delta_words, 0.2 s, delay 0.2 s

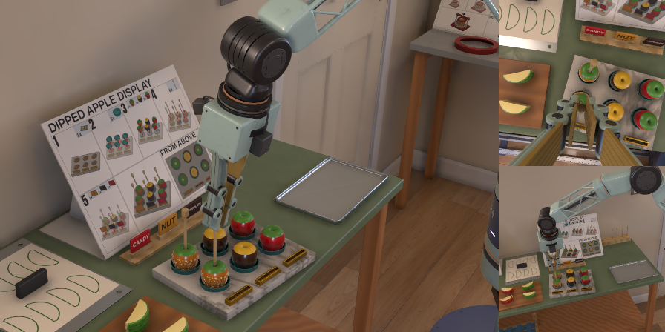R -36 743 1212, -18 98 12, 55 0 83, 12. Base. Camera 918, 1 47 88, 100 -3 0

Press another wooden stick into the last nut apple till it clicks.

R down 11 close 12 B500500500
